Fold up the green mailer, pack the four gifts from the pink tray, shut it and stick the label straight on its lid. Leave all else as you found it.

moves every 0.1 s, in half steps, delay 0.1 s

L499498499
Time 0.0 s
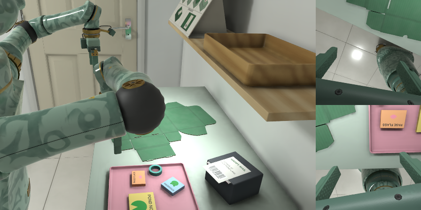C526 R469614423500600499532499405110e491550355 L436587519500600499531499405110e367554529

R499492499e494480500 L499492499
R496476499e486454500 L497478500e501492501
R496462499501500499500e479436499 L496462499501500499500e503486500
R499460499e479438499 L496460499e504480501
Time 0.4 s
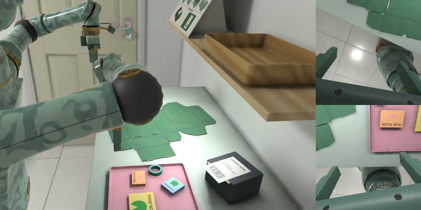C526 R468610423500600499532499405110e490545355 L436584519500600499531499405110e368553529

R501468499500500500500e480450500 L501468499500500500500e506480500
R503486500e487468502 L503486500e504488501
Re493488504 L501498501e501496501
Le501502501
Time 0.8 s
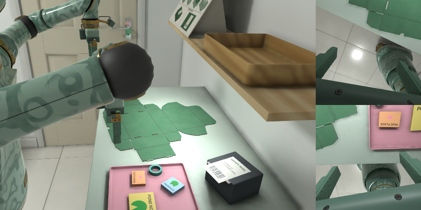C526 R469605422500600499532499405110e486533355 L436579519500600499531499405110e368549529

hold
L499498499500500500500
hold
B500502500
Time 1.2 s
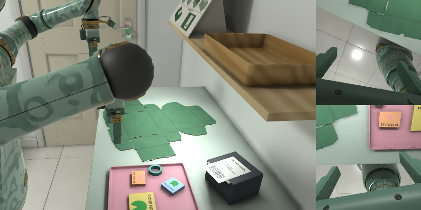C526 R469605422500600499532499405110e486533355 L436579519500600499531499405110e369550529

B500507499
B500514498
B500521497
B501526496
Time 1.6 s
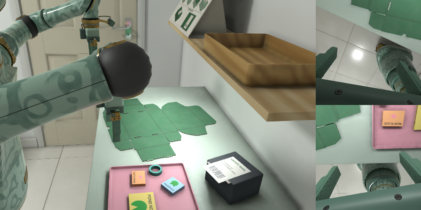C526 R468605426500600500531500405110e485533357 L435579522500600500531500405110e368550532

B501532496
B501537495
B501541494
B501546494
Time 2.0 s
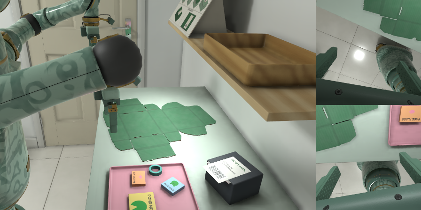C526 R464605439500600500530499405110e480533369 L433579536500600499530499404110e366550545

B501549494
B501552493
B501554493
B501554493
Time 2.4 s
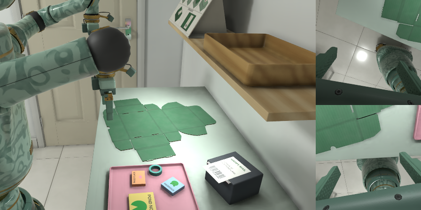C526 R458605459500600499528499404110e473533388 L429579556500600499528499404110e363550566

B501554493
B502554492
B502552492
B501551493
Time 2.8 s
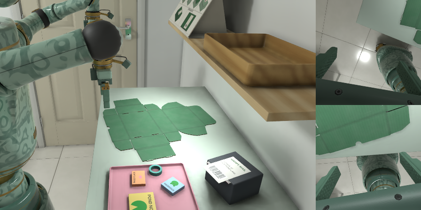C526 R453605480500600499526499403110e466533408 L426579578500600499525499403110e360550589

B501547494
B501543494
B501540495
B500535496
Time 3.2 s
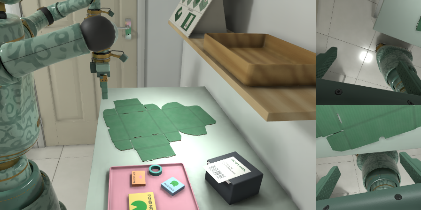C526 R449605498500600499524499403110e461533427 L424579596500600499523499403110e358550610

B500530496
B501523496
B501517497
B500511499
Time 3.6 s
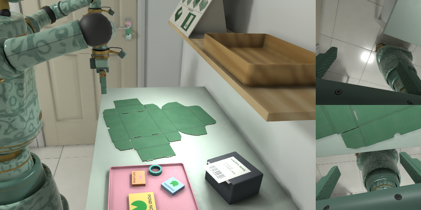C526 R446605509500600499523499403110e457533439 L422579608500600499522499403110e356550623

hold
hold
hold
hold
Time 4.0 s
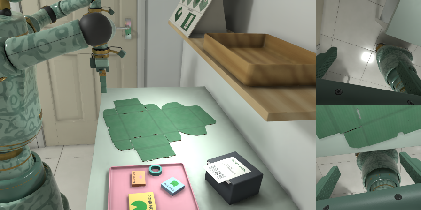C526 R446605510500600499523499403110e456533441 L422579609500600499522499403110e356550625

hold
hold
hold
hold
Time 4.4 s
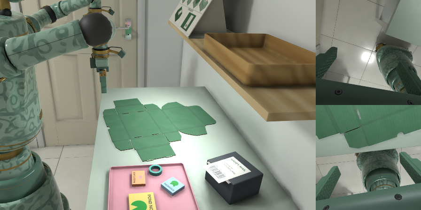C526 R446605510500600499523499403110e456533441 L422579609500600499522499403110e356550625

R497500500501502501500
R490500504503504506500
R483498509507510510500e501502496
R475498514510516515500e501502493
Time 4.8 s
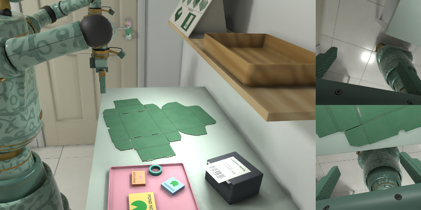C526 R444605511497600501520502402110e457534441 L422579609500600499522499403110e356550625

R465496519514520522500e504508487
R456492525517528528500e505512483
R451486530517534537500e507516482
R448476536519540544500e507518479
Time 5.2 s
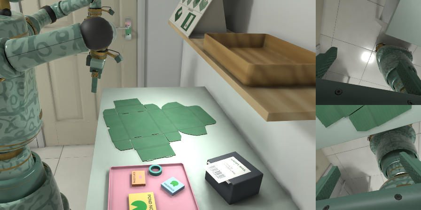C526 R436604516480597514500514401110e457535439 L422579609500600499522499403110e356550625

R445466542521548551500e507520476
R446452547519554558500e507522473
R454438550516560566500e508530469
R467426554515566576500e507530467
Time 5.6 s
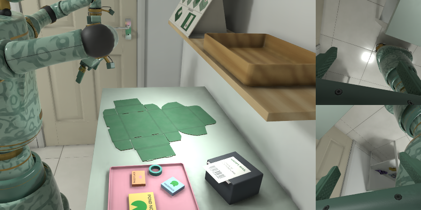C526 R424595526454580539456518412110e459539434 L422579609500600499522499403110e356550625

R484414554512570585500e505530466
R506404551508574592500e504532465
R533400546504576602500e502532463
R560406539503576609500
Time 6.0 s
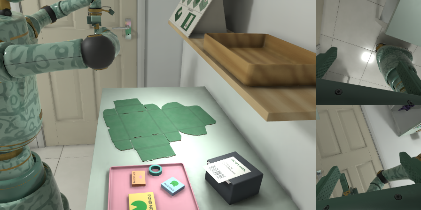C526 R423576537445542573416477450110e460545427 L422579609500600499522499403110e356550625

R587416528500576615500
R610434513499574622500
R627458495499574624500
R635486478499572624500
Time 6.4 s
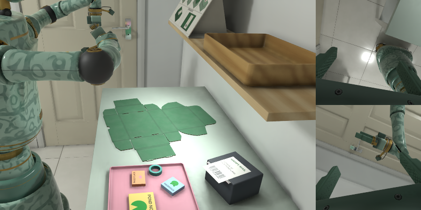C526 R444560543476506597453412494110e460553419 L422579609500600499522499403110e356550625

R639516460498572626500
R632546444499570624500
R616568429500570620500
R598590417499570616500
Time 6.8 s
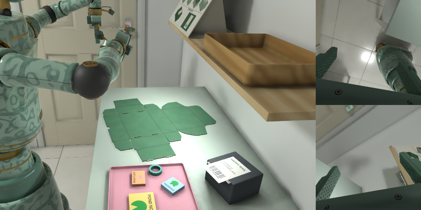C526 R473566534524510596545411498110e458559410 L422579609500600499522499403110e356550625

R571600410496568608500
R547608403494568600500
R523610399493566593500e485520469
R503602400491562584500e484520471
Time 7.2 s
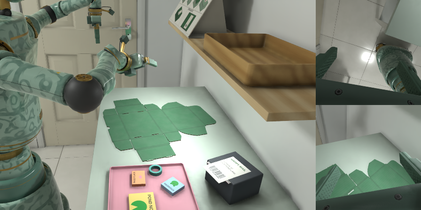C526 R487588514548545575587468463110e455565401 L422579609500600499522499403110e356550625

R486592403488558575500e485516472
R472582408487554568500e487512476
R465572416485546558500e487510479
R462556424484540548500e488508480
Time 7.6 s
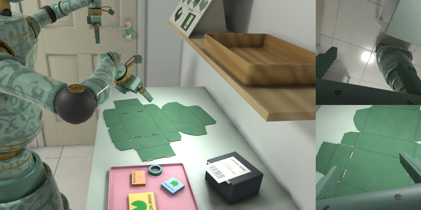C526 R484608493541576550570508429110e452569395 L422579609500600499522499403110e356550625

R459546433485536541500e490508485
R461536443486530534500e491506486
R467526451488524527500e491504489
R473520462489518523500e494504492
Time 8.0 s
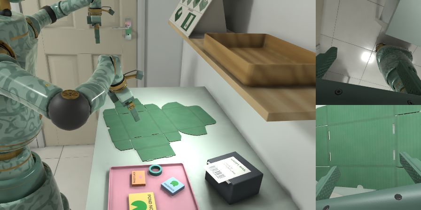C526 R476617479527591532546517413110e449570390 L422579609500600499522499403110e356550625

R478512473492514517500e497502497
R488506483494508509500
R496502493
hold
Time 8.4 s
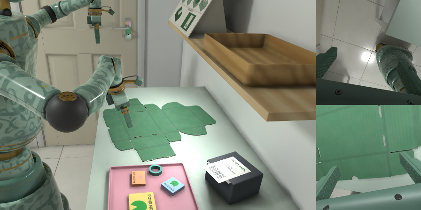C526 R472620474520595525537517408110e448571389 L422579609500600499522499403110e356550625

hold
R513500501500500500473 L519516460499500496492
R524500501500500500460 L536532420498498493484
R528500502500500500460 L544536406497498492500
R530498504500500500460 L544536406497498492491
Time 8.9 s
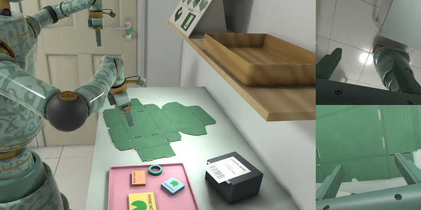C526 R475620474520595525537517408077e448571390 L426582601502600499523498403094e360550625

R528496505500500500462 L544536406498498490500
R525498502 L543536407497498489492
R516500501 L543538405496498490500
L544538403496498490492
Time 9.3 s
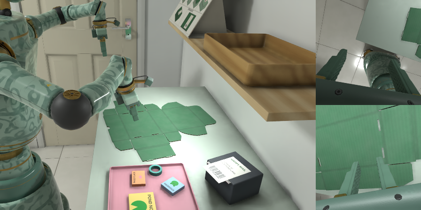C526 R481620475520595525537517408030e450571392 L436591581509600498525496403077e373550623

L543536405497498489500
R499498499 L541536406497498489491
L541536406496498490500
L544536406496500490492
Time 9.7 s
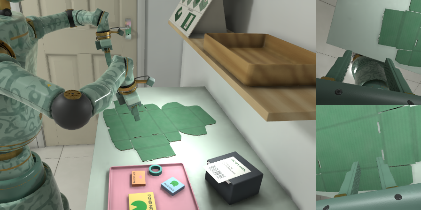C526 R482620475520595525537516408030e450571392 L446599560516599496526492404060e390553617

L544536406496500490500
L543536405496498490492
L543536405498498490500
L543536405498498490492
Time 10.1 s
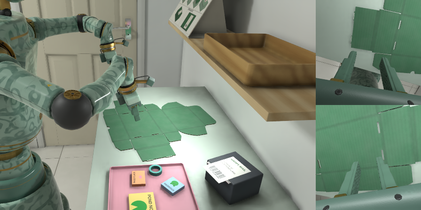C526 R482620475520595525537516408030e450571392 L455608540521597494526488404044e407557606

L543538405497498489500
L541536409497498489494
L537530419496498490500
L530524435497498492500
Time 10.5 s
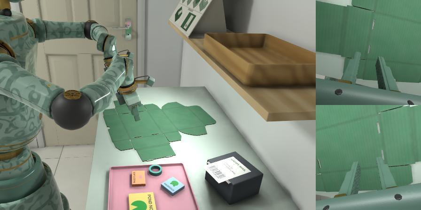C526 R482620475520595525537516408030e450571392 L465616519528596493527486405030e421562589

L516514463
L504504487
hold
hold
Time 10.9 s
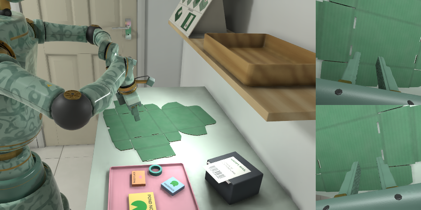C526 R482620475520595525537517408030e450571392 L469620510531595493528484405030e425565581

hold
hold
R497538503 L497538503
R496574504 L496576504499500501500
R497574503 L496574504
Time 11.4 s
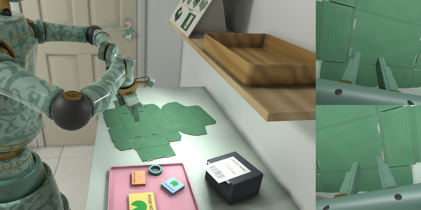C526 R482623475520595525537516408030e449573392 L469623510531595493527483405030e425567582

R499554501 L496554504
R496532501503500500500 L496532501
R497520500 L497520500
R500516500 L499516499
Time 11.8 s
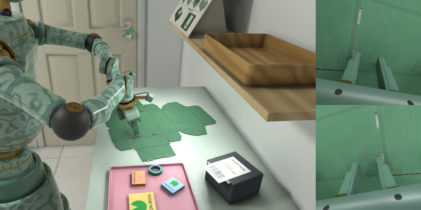C526 R481636476520595526537517409030e448580393 L468636511531595492528483405030e423576582

R500514500 L499516499
R500510500
hold
L500510500
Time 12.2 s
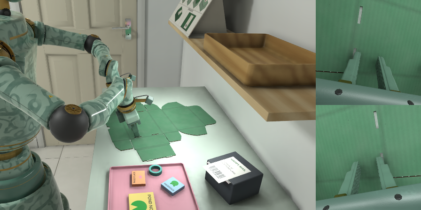C526 R481638476520594526537517409030e447581393 L468637511531595492528483405030e422577581

hold
R499508501
R494508503500504500500 L499508504499502501500
R490508507500508500500 L500506508499506501500
R483506514500512503500 L502506518500512500500
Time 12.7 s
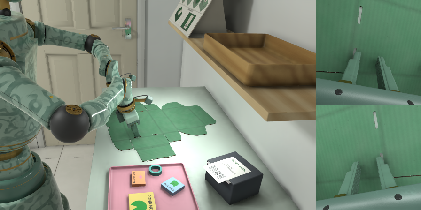C526 R481638476522594525535516408031e447581393 L468637511531595491526483405029e422577582

R479508519501516504500 L503506525500516500500
R476508522501518501500 L505506530500518500500
R472508523501520501500 L505508530500520500500
R473508524503520503500 L503508528500518500500
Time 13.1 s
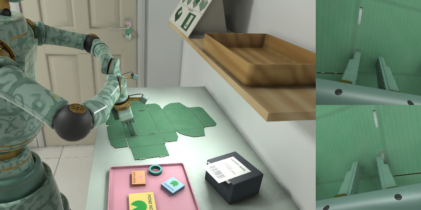C526 R477638479525594522523516404031e449582396 L469637516530595487514483403029e420577586

R475508523501516504500 L505506527501516501500
R480508517501512504500 L505506521501514501500
R486506512501510501500 L504504515501510499500
R492488506 L502488510
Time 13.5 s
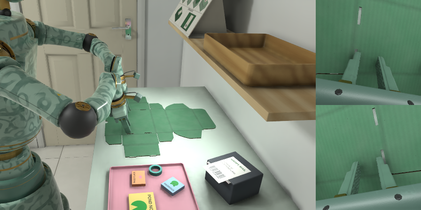C526 R473638483527594519512516402030e450583400 L469637520528595484503483402029e417577590

R493470499501502504510 L497468509501500501511
R484454482499500510500 L480452514503498508500
R468450461493496516517 L458450526503496517517
R454454438489496523500 L438454540506494525500
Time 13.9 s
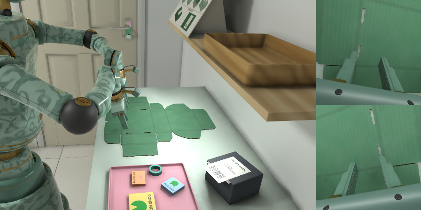C526 R470631480522596518511516402054e451579400 L466630523524596486503484401054e417573593

R445458427486496528512 L427456552509494531512
R448462430486496528500 L429460550509494528500
R455470443489496523500 L441470540507494524500
R474484466493498513500 L466484523504496515500
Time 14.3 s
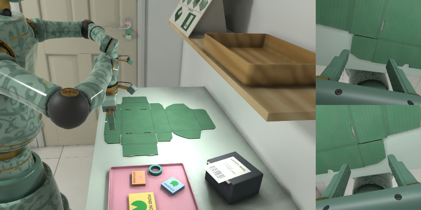C526 R460622466503599510511509401070e449569390 L452621533505599491510491401070e413562600

L487494507
hold
hold
R507540501 L506542503
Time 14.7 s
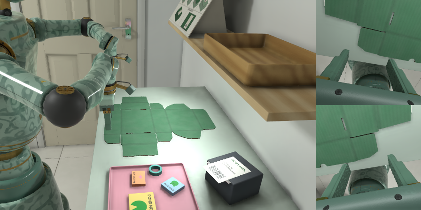C526 R458621463500600508511508401070e448567387 L449620535501600493512493401070e412560601

R514578503 L513580504
R516578504501500501500 L516580504500502500500
R511556503 L511556503
R503536500 L503536500
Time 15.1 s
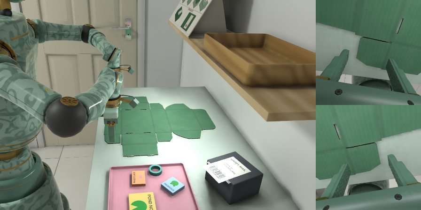C526 R461635464499600508511508401070e447574389 L452634536500600493511493401070e412568600

R499522499 L499522501
R500518500 L499518501
R500514500 L499514499
R499512501 L499510499
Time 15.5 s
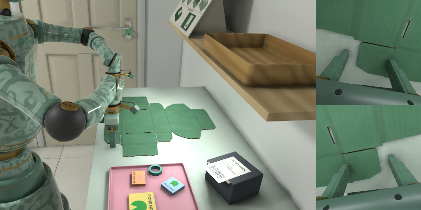C526 R461639464499600508511508401070e446577389 L452639536501600493511493401070e412572599

hold
R499512501501500501500 L499510499
hold
R500510503 L500508497
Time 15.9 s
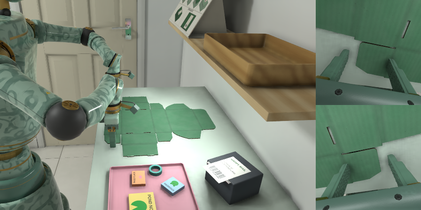C526 R461639464499600506511506401070e447577390 L452639536501600494511494401069e412572599

R497504514 L503504486
R496500527 L505500474
R496502530 L505500469
R499504521 L503502477
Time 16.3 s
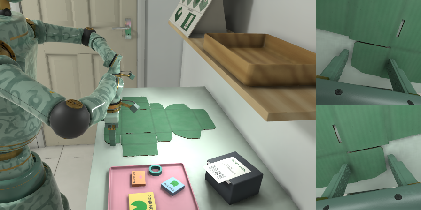C526 R461639467499600506511506401071e448578392 L453639533500600494511494401070e414571597

R499504513 L501502487
hold
R497494511 L501492490
R497484511 L500482489
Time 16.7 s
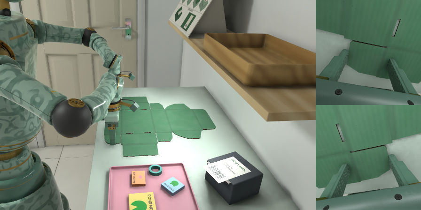C526 R461639467499600505511505401072e449578394 L453639532500600495512495401071e415571595

R497472514 L500472486
R495468517 L498468482
R496468521 L500468477
R495474520 L500474480
